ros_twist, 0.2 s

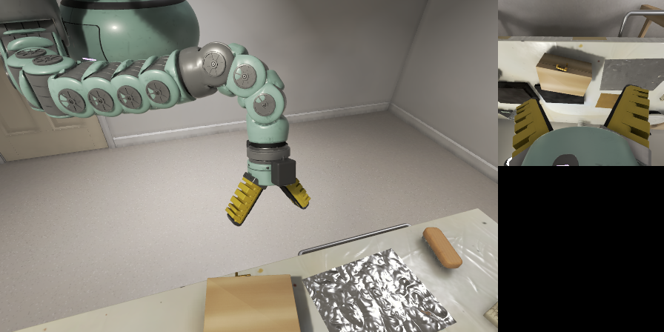R 240 519 170, 32 23 -92, -79 60 -12, 87. Camera 528 629 521, -69 -37 -63, -48 88 1

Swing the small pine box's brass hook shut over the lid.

twist: {linear: {x: 0.057, y: 0.033, z: -0.006}, angular: {x: 0.32, y: 0.14, z: -0.87}}
gripper: {position: 0.087}
